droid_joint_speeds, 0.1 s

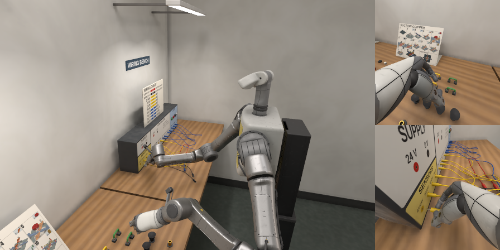R joints 33 12 -32 73 -13 -90 143, 745 -225 54, 58 11 -80, -6 -98 -18, 0, tips 18 40 122, 20 61 124, 7 49 68, -11 46 60. L joints -18 52 -1 137 26 -57 84, 483 397 183, 34 -49 -80, -82 -57 0, 12, tips 17 -31 122, 18 -71 123, 7 -46 80, -11 -43 71. Torso joints 804. Base. Camera 133 1091 932, 22 -90 -37, -97 -25 2

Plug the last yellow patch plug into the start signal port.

[0.02, 0.00, 0.00, -0.05, 0.01, 0.03, 0.01, 1.00, 0.000, -0.010, 0.007, 0.000, 0.000, 0.000, 0.000, 0.000, 0.000, 0.000, 0.000, 0.000, 0.00, 0.00, 0.00, 0.00, 0.00, 0.00, 0.00, 0.89, 0.000, 0.000, 0.000, 0.000, 0.000, 0.000, 0.000, 0.000, 0.000, 0.000, 0.000, 0.000, 0.000, 0.000, 0.000, 0.00]
